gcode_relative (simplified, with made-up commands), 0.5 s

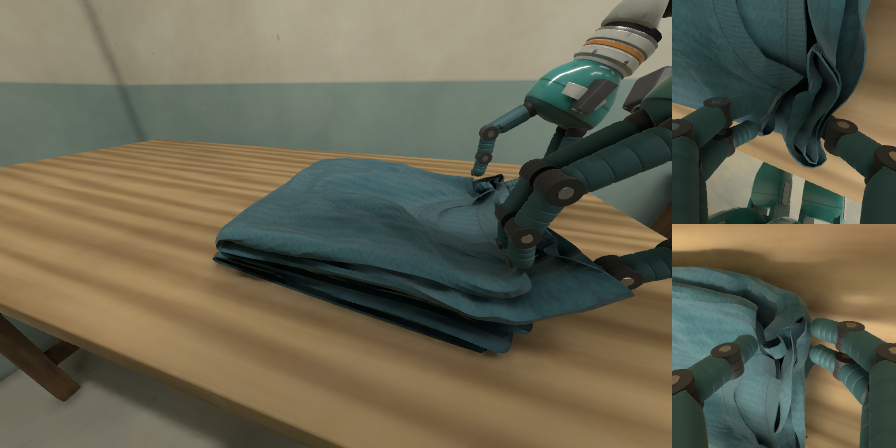R 505 -284 75, 15 38 -91, -31 -86 -41, 39, tips 0 -29 145, 12 28 146, -12 28 146. L 310 -183 77, 18 39 -90, -30 -85 -43, 40, tips 0 29 145, 12 -28 146, -12 -28 146. Base. Head -5 30. Camera 190 -8 186, 86 -8 -50, -9 -100 0

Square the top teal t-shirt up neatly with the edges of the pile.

T1 G91 G1 X-8.1 Y-21.3 Z1.0 A-9.4 B3.6 C-0.3 S39.4
T2 G91 G1 X-8.5 Y-21.2 Z-0.6 A-8.9 B3.9 C-0.5 S40.5
